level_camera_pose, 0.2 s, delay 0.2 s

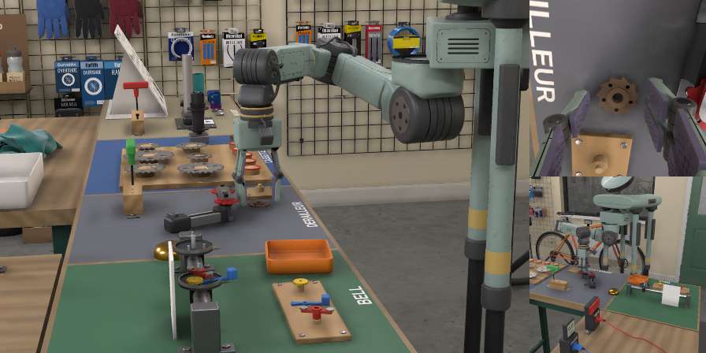R -18 427 1657, 1 100 0, -97 1 -23, 55. Base. Camera 452, 0 23 97, 100 1 0
R496607664501600500403501477055 B500500500

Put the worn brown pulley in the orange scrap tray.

R496608664501600500403501477055
